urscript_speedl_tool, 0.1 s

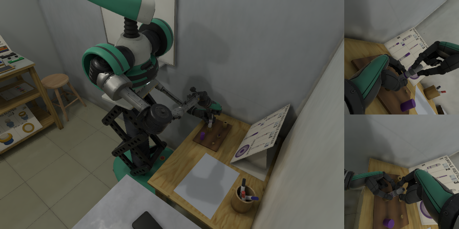R 247 779 884, 6 100 3, 90 -7 44, 0, tips 4 33 124, 27 51 125, 6 45 69, -10 42 62, -22 41 56. L 249 834 888, 25 0 -97, -97 -1 -25, 15, tips 15 -29 124, 24 -59 126, 6 -59 126, -10 -43 56, -22 -42 51. Base. Camera 916, 1 66 75, 100 -1 0

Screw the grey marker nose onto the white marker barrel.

speedl(in_tool([0.000, 0.000, 0.000, 0.00, 0.00, 0.00]), a=5) # right
rq_move(255) # right
set_thumb([0.017, -0.025, 0.010]) # right
set_index([0.004, 0.017, 0.008]) # right
set_middle([0.000, 0.000, 0.000]) # right
set_ring([0.000, 0.000, 0.000]) # right
set_little([0.000, 0.000, 0.000]) # right
speedl(in_tool([0.000, 0.000, 0.000, 0.00, 0.00, 0.00]), a=5) # left
rq_move(255) # left
set_thumb([0.000, 0.000, 0.000]) # left
set_index([0.000, 0.000, 0.000]) # left
set_middle([0.000, 0.000, 0.000]) # left
set_ring([0.000, 0.000, 0.000]) # left
set_little([0.000, 0.000, 0.000]) # left
set_base([0.000, 0.000, 0.00])
